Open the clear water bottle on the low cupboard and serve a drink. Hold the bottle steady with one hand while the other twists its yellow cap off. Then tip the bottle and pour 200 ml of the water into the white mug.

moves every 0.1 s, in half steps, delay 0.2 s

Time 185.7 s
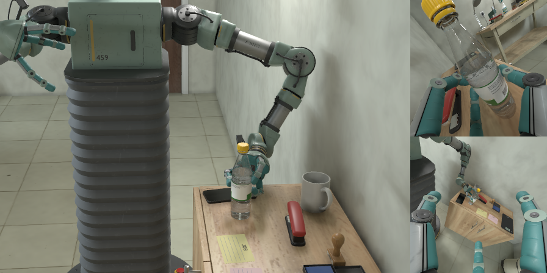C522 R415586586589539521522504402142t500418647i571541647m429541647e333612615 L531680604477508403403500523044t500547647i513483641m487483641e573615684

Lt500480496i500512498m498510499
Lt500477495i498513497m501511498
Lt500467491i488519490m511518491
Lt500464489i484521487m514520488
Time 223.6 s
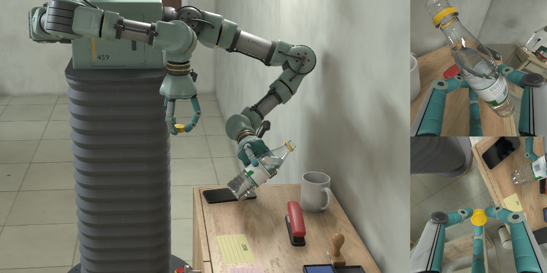C522 R484639606500600500560500420026t500479645i519511646m482510645e414569610 L545674609522520404449419472042t500547647i508482640m490482641e574615695

Rt501508497i489493495m508497497 L522500503498498513500t500476494
Lt500475494i499514497m502513497
Lt500474494i498514497m503514497
hold
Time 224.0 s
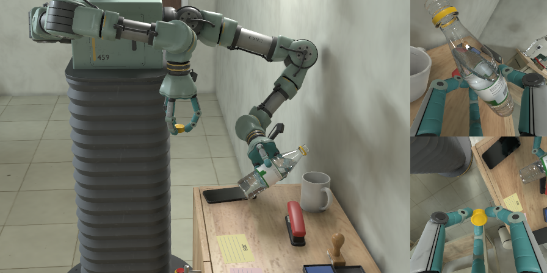C522 R484639606500600500560500420026t500479645i519511646m482510646e414569610 L550675609522521405457414471043t500547647i509482640m490482641e575612697

hold
hold
hold
L496496502t500476494i499514497m501513497
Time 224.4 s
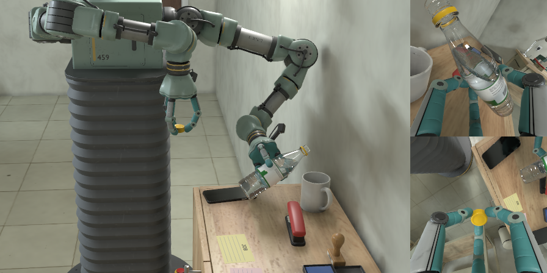C522 R484639606500600500560500420026t500479645i519511646m482511646e414569610 L550675609522521405457414471043t500546647i509482640m490481641e575612697

L495496504
Lt500477495i500513498m500513498
hold
hold
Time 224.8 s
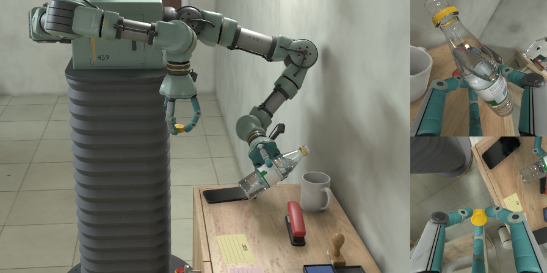C522 R484639606500600500560500420026t500479645i519511646m482511646e414569610 L550675610522521405457414471043t500547647i509482641m490481641e575612697

L493504503497500512500
L489514502493498524500
L491522503491498532500
L495524504490498537500
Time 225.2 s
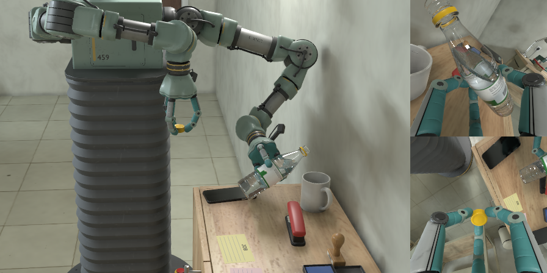C522 R484639606500600500560500420026t500479645i519511646m482511646e414569610 L549676610521521404462412472043t500547647i509482641m490481641e575613697

L499522504491500535500
L502518504492500531500
L501508503492500526500t500474494i498514497m502514497
L496500502493500524500
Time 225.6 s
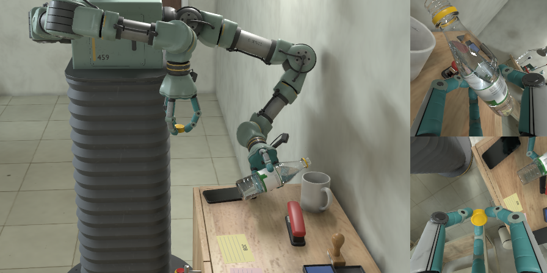C522 R484639606500600500560500420026t500479645i519511646m482511646e414569610 L549681610517520403481405477043t500547647i509482641m490481641e574616697

L494494501496500521500
L494490501497500515500t500475495i498514498
L496488502498500511500t500476495i499514498m500513498
L496488502497500508500i500514498
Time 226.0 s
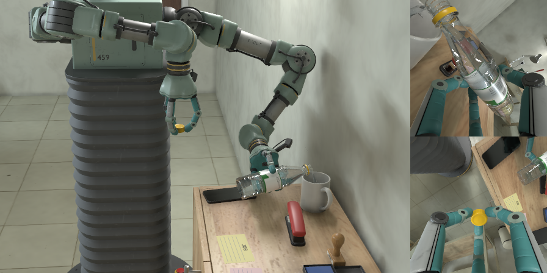C522 R484639606500600500560500420026t500479645i519511646m482511646e414569610 L549681610515519403494402480043t500546647i509481641m490481641e574616697

L496488502497500508500t500478496i501513499m499513499
Lt500479496i502512499m497512499
L497490501498500503500
L496492502498500503500t500480496i503512500m496511500
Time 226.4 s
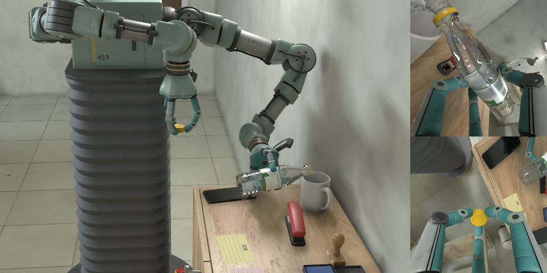C522 R484639606500600500560500420026t500479645i519511646m482511646e414569610 L549680610514518403497402481044t500546647i510481642m490481642e574616697

L496492502498500503500t500481496i504511500
L496492502498500503500m496511500
L497492501498500503500
hold
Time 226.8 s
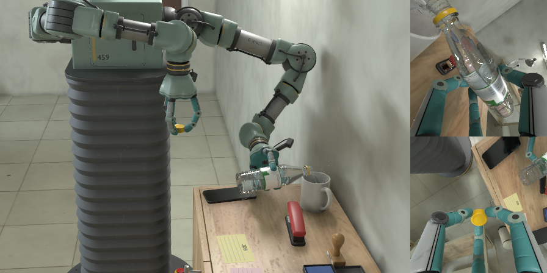C522 R484639606500600500560500420026t500479645i519511646m482511646e414569610 L548680610514518403499402482045t500546647i510481642m489480642e574616697

L498492503499500504500
L498492503m495511500
hold
L496494502499500502500
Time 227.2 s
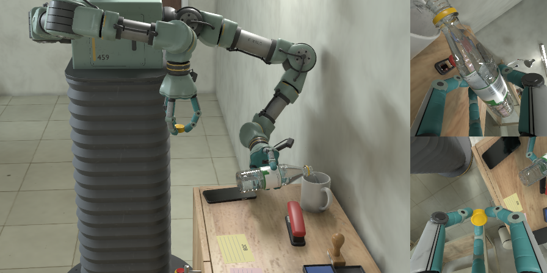C522 R484639606500600500560500420026t500479645i519511646m482511646e414569610 L548679610513518402501402482045t500546647i510481642m489480642e574615698

hold
hold
hold
hold
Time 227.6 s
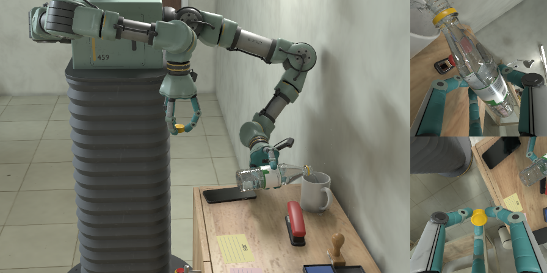C522 R484639606500600500560500420026t500479645i519511646m482511646e414569610 L548679610513517402502402483045t500546647i510481642m489480642e574615698

hold
hold
hold
hold
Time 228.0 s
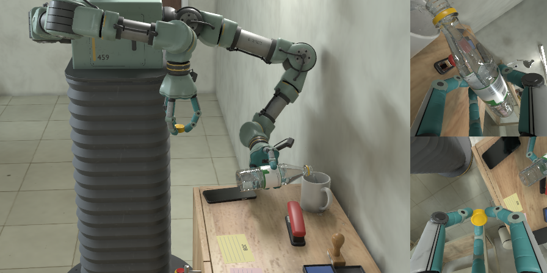C522 R484639606500600500560500420026t500479645i519511646m482511646e414569610 L548679610513517402502402483045t500546647i510481642m489480642e574615698

hold
hold
hold
Rt501508497m507495497 L499494502499500502500
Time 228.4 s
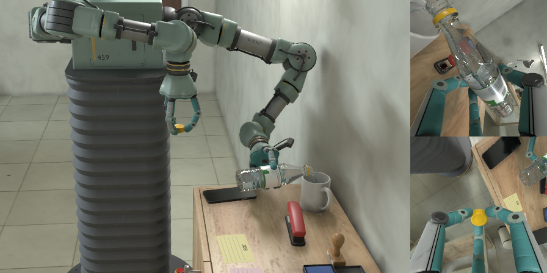C522 R484639606500600500560500420026t500479645i519511646m482511646e414569610 L548679610513517402502402483045t500546647i510481642m489480642e574615698

L499492502501502503500
L499492502499502504500
L496492502
hold
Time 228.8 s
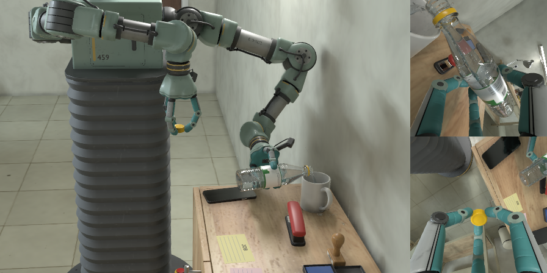C522 R484639606500600500560500420026t500479646i519511645m481510646e414569610 L548678610512518402503402483045t500546647i510481642m489480642e575614698

hold
hold
hold
Rt501508497m508497497
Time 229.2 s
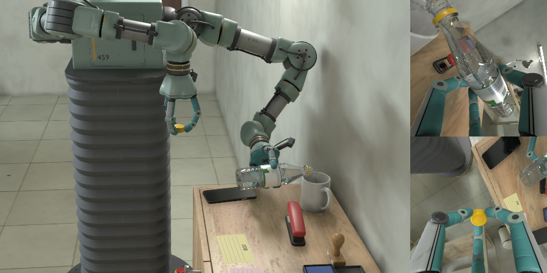C522 R484639606500600500560500420026t500479646i519511645m481510646e414569610 L548678610512518402504402483045t500546647i510481642m489480642e575614698

hold
hold
hold
hold
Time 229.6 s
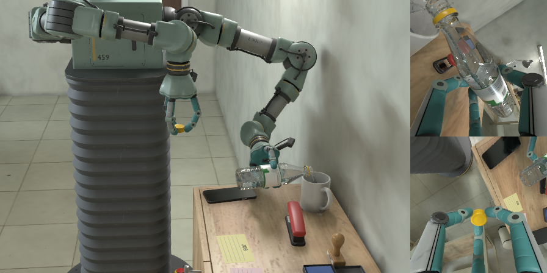C522 R484639606500600500560500420026t500479646i519511645m481510646e414569610 L548678610512518402504402483045t500546647i510481642m489480642e575614698

hold
L499494502499498502500
L499492502
L496492502498498503500
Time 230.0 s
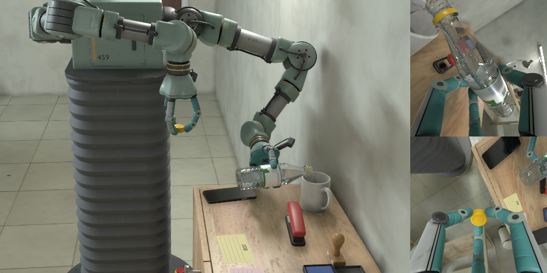C522 R484639606500600500560500420026t500479646i519511645m481510646e414569610 L548678610513517402504402483045t500546647i510481642m489480642e575614698

L496492502498500503500
hold
hold
hold
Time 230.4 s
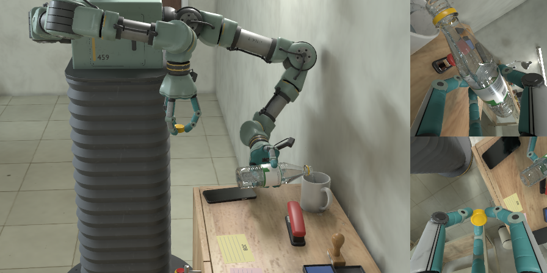C522 R484639606500600500560500420026t500479646i519511645m481510646e414569610 L548678610513517402506401484045t500546647i510481642m489480642e575614698

L499496502501500498500
L499502502503500492500
Rt501508496i490492495m508497496 L501510503504500483500i503512500m496511500
L502518504505500474500
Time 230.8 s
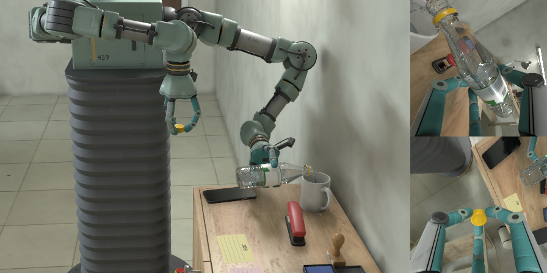C522 R484639606500600500560500420026t500479646i519511645m481510646e414569610 L548678610513517402504402483045t500546647i510481642m489480642e575614698

L506520506508500467500
L508506506509500461500
L513486506510500456500
L514472504510500459500
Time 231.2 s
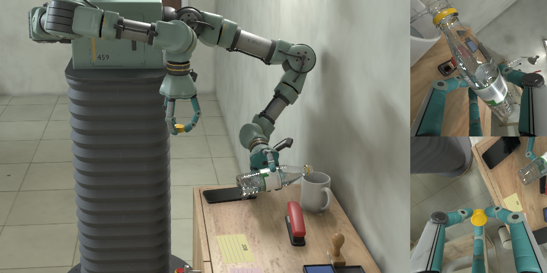C522 R484639606500600500560500420026t500479645i519510645m482511645e414569610 L549681610516519403488403479045t500546647i510481642m489480642e574616697

L513468506509500465500t500481497i504511500m495511500
L511470505507500471500
L510472507505500474500
L507480504
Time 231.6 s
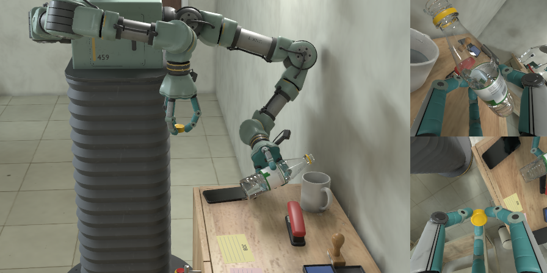C522 R484639606500600500560500420026t500479645i519510645m482511645e414569610 L552677611520520404467409474045t500546647i510481642m489480642e575613698

hold
L499492502
L499494502500500500500
hold
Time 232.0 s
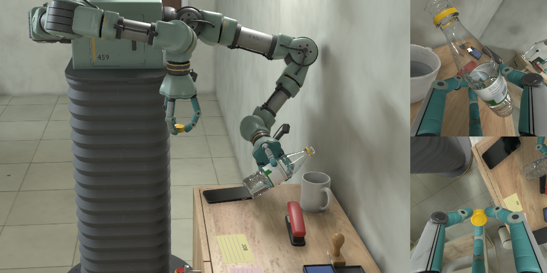C522 R484639606500600500560500420026t500479645i519510645m482511645e414569610 L553675611521520404460413472045t500547647i510481642m489480642e575611699

hold
hold
hold
hold
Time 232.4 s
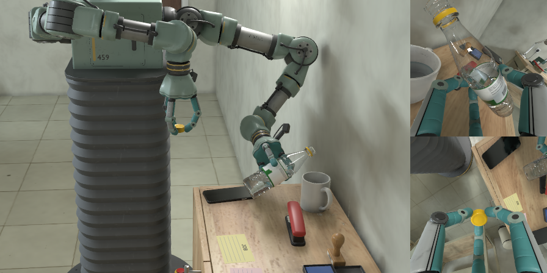C522 R484639606500600500560500420026t500479645i519510645m482511645e414569610 L553675611521521405460413472045t500547647i510481642m489480642e575611699

hold
hold
hold
hold
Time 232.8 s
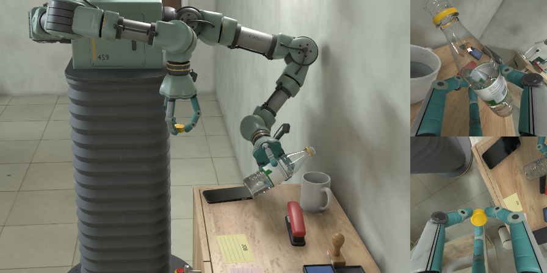C522 R484639606500600500560500420026t500479645i519510645m482511645e414569610 L553675611521521405460413472045t500547647i510481642m489480642e575611699

hold
hold
hold
L493504500497500508500
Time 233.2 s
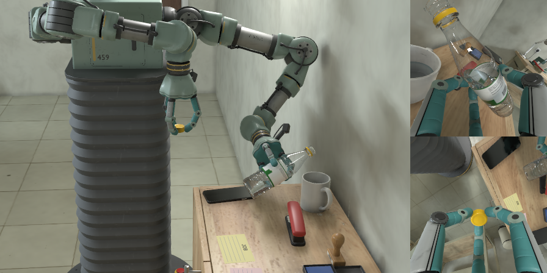C522 R484639606500600500560500420026t500479645i519510645m482511645e414569610 L553675611521521405460413472045t500547647i510481642m489480642e575611699

L488512499497500515500
L485520497493500524500
L482524498493500532500e493524486
L482526498490500537500e493526486
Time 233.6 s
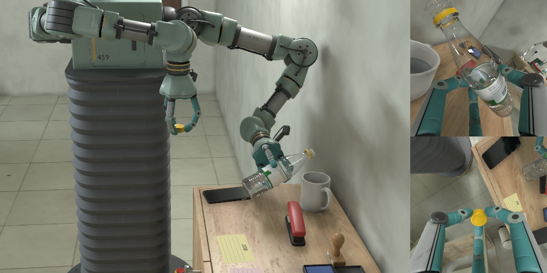C522 R484639606500600500560500420026t500479645i519510645m482511645e414569610 L552677611520521404466410474045t500547647i510481642m489480642e575613698

L484522499492500538500e493522486
Rt501508497i489493495m507495497 L486508500490500537500
L487492501492500533500
L490480501493500529500
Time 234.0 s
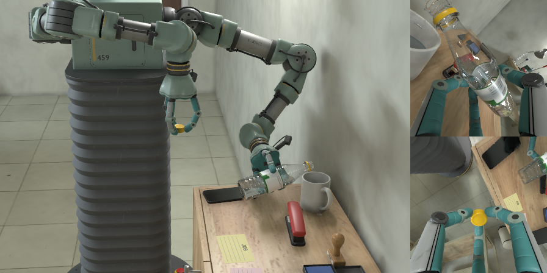C522 R484639606500600500560500420026t500479645i519510645m482511645e414569610 L550682610516519403486403478045t500547647i510481642m489480642e574616696

L493476500493500524500
L494478501494500520500
L494482501494500516500
L494486501498500511500
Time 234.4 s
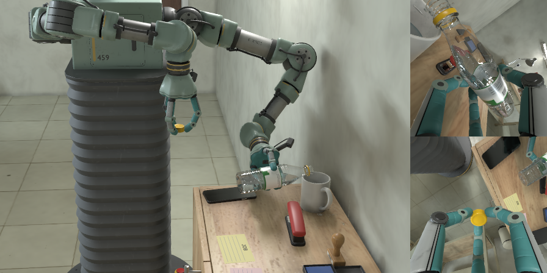C522 R484639606500600500560500420026t500479646i518511645m481510645e414569610 L548679610513518402502402483045t500547647i510481642m489480642e575615697

L497490501498500506500
L497492501
hold
Rt501508497m508497497
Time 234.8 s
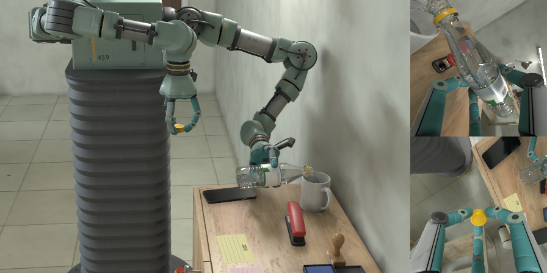C522 R484639606500600500560500420026t500479646i518511645m481510645e414569610 L548678610512517402506402483045t500547647i510481642m489480642e575614697

L498496503
L501502503503500492500
L501510503504500483500
L502520504506500473500
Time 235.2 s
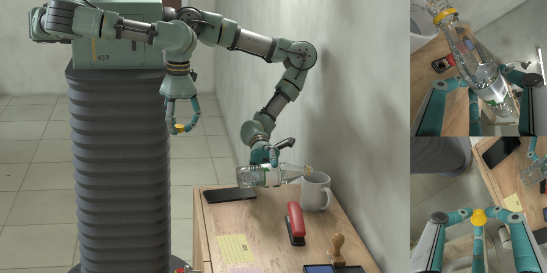C522 R484639606500600500560500420026t500479646i518511645m481510645e414569610 L548678610513518402504402483045t500547647i510481642m489480642e575614697

L505522503508500467500
L508508506509500461500
L511488505510500456500
L513472506510500459500
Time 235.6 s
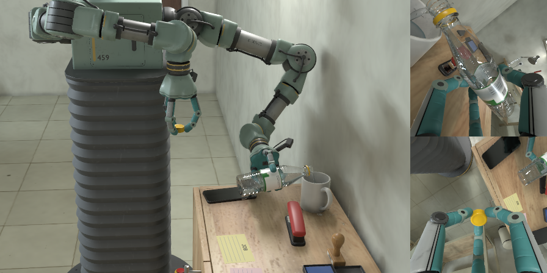C522 R484639606500600500560500420026t500479646i518511645m481510645e414569610 L550681610516519403485404478045t500547647i510481642m489480642e574616697

L513468506508500462500
L513470506508500469500
L511472505505500474500
L507478504504500483500
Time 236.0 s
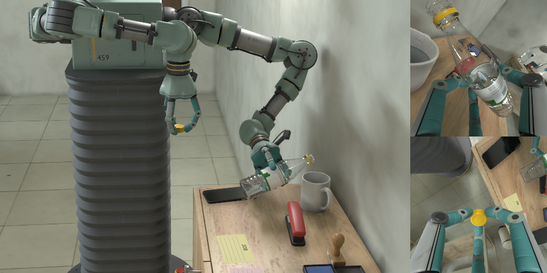C522 R484639606500600500560500420026t500479646i518511645m481510645e414569610 L552678611520521404466410473045t500547647i510481642m489480642e575613697

hold
hold
hold
Rt501508496i490492495m508497497
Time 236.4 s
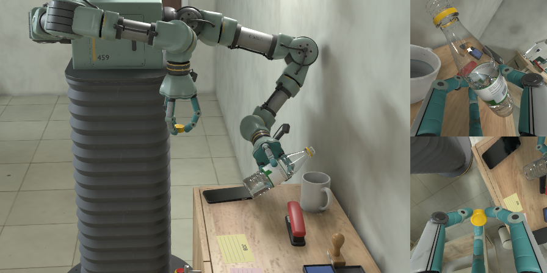C522 R484639606500600500560500420026t500479646i518511645m481510645e414569610 L553675611522521405460413472045t500547647i510481642m489480642e576611698

hold
hold
hold
hold
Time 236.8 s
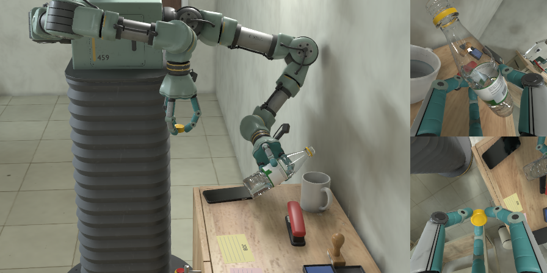C522 R484639606500600500560500420026t500479645i519510645m482511645e414569610 L553675611522521405460413472045t500547647i510481642m489480642e576611698

hold
Rt501508497m509496497
hold
Rt501509496i489492494m510495495
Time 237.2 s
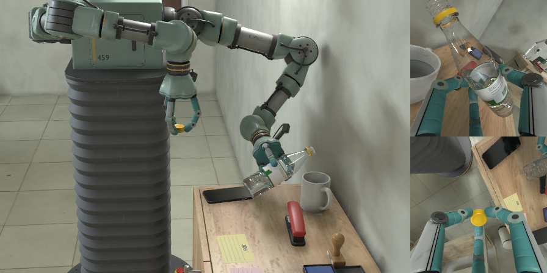C522 R484639606500600500560500420026t500479645i519510645m482511646e414569610 L553675611522521405460413472045t500547647i510481642m489480642e576611698

hold
Rt501510496i488492494
Rt501510496
Rt501510496m510495496
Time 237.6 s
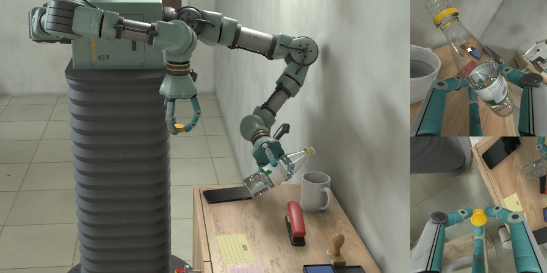C522 R484639606500600500560500420026t500479645i519510645m482511645e414569610 L553675611522521405460413472045t500547647i510481642m489480642e576611698

Rt501510496
hold
hold
hold
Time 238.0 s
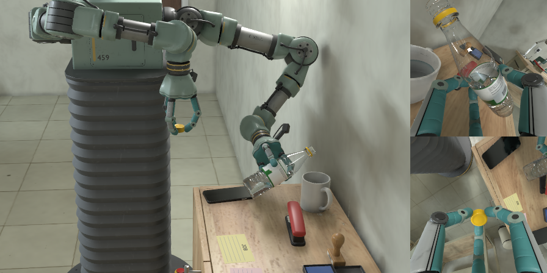C522 R484639606500600500560500420026t500479645i519510645m482511645e414569610 L553675611522521405460413472045t500547647i510481642m489480642e576611698

hold
hold
hold
hold
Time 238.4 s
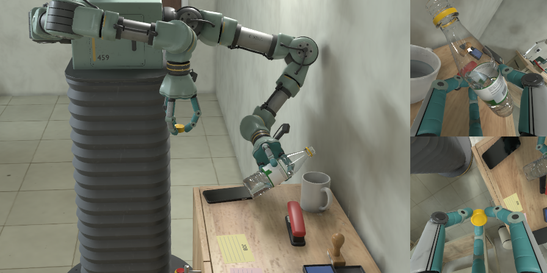C522 R484639606500600500560500420026t500479645i519510645m482511645e414569610 L553675611522521405460413472045t500547647i510481642m489480642e576611698

hold
hold
Rt501509496i487492494m510494495
hold
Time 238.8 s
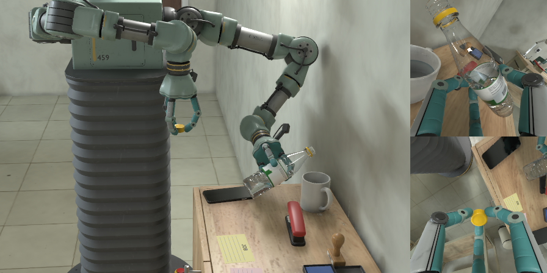C522 R484639606500600500560500420026t500479645i519510645m482511645e414569610 L553675611522521405460413472045t500547647i510481642m489480642e576611698

hold
hold
Rt501507497i489494495m507496497
Rt501507497 L497496501499500497500
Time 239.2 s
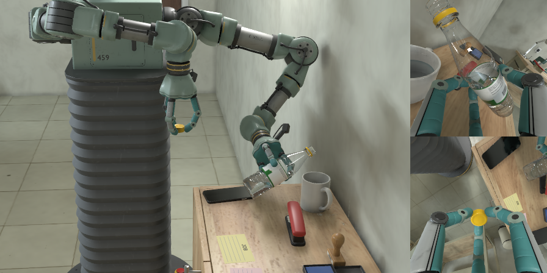C522 R484639606500600500560500420026t500479645i519510646m482510645e414569610 L553675611522521405460413472045t500547647i510481642m489480642e576611698

Rt501508497i489493495 L494494501500500493500
Rt501508497 L488492499504500483500
L482488498506500473500
L479488496509500465500
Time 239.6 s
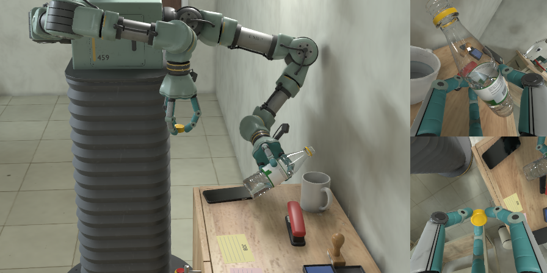C522 R484639606500600500560500420026t500479645i518511646m481510645e414569610 L553675611523521405456415471045t500547647i510481642m489480642e575611698

L476486496509500461500
L474486495510500459500
L474486495510500456500
L474488495510500456500
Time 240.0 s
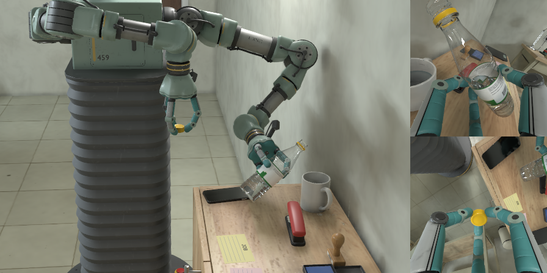C522 R484639606500600500560500420026t500479645i518511646m481510645e414569610 L549673610528521406437430466045t500547647i510481642m489480642e575614696

L474490495510500456500t500480496i503512499m497511499
L474490495510500456500t500479496i502512499m498512499
L474492495510500456500t500478496
L474496495510500456500t500478495i501513498m499512498e485530471
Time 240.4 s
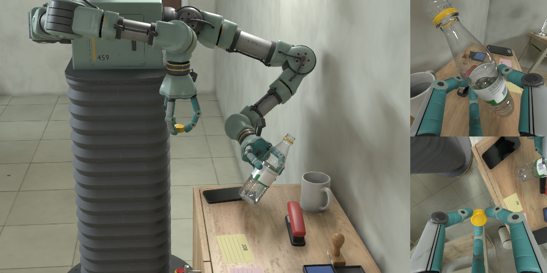C522 R484639606500600500560500420026t500479645i518511646m481510645e414569610 L545672609533518407421451462044t500547647i509481642m489481642e573618693

L474500495510500456500i502513499m498512499
L474504495510500456500t500479496i503512499
L474508495510500459500
L476516496509500465500
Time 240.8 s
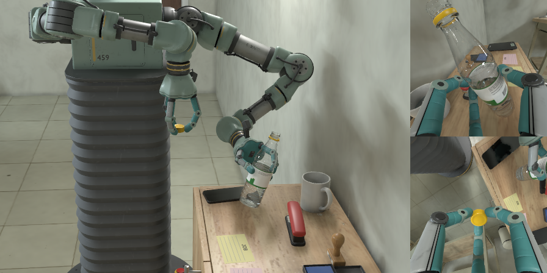C522 R484639606500600500560500420026t500479645i518511646m481510645e414569610 L542673607537516408412473460044t500547647i509481642m489481642e571623689

L481522497507500471500
Rt501508497i490492495m508497497 L486526500505500477500
L488524499504500483500t500478496i502513499m499512499
L492516502t500477495m499512498
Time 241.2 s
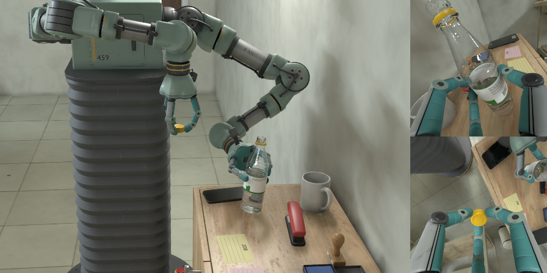C522 R484639606500600500560500420026t500479646i519511646m481510645e414569610 L539677607540513409409493459044t500547647i509481642m489481642e568629686

hold
hold
Lt500479495i503512499m498511499
hold
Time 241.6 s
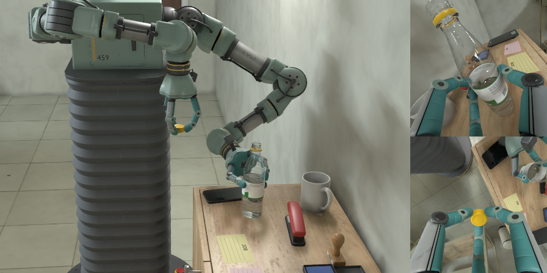C522 R484639606500600500560500420026t500479646i519510646m482511645e414569610 L538679606540512409409496459044t500547647i509481642m489481642e566632685

Lt500478496i502512499m498512499
Lt500477495i501513498m500512498
Lt500476495i500513498m500513498
hold
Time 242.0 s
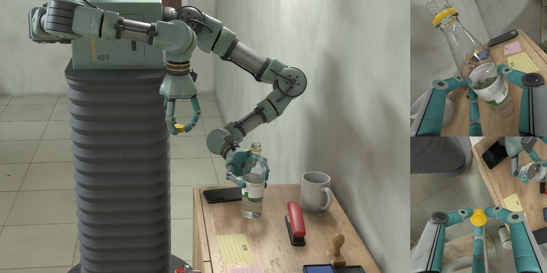C522 R484639606500600500560500420026t500479646i519510646m482511645e414569610 L538679606540512409409495459044t500547647i509481641m489481642e566632685

hold
L499500502t500477495i502513498m499512498
L499502502
L499506502
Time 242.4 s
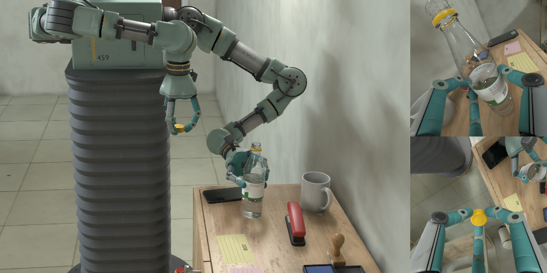C522 R484639606500600500560500420026t500479646i519510646m482511645e414569610 L538679606540512409409495459043t500547647i509481641m489481642e566632685

L496506502
L496508502t500476495i500514498m501513498
L499496502t500475495i499514498m502513498
L498494503t500474494i498514497m501513497
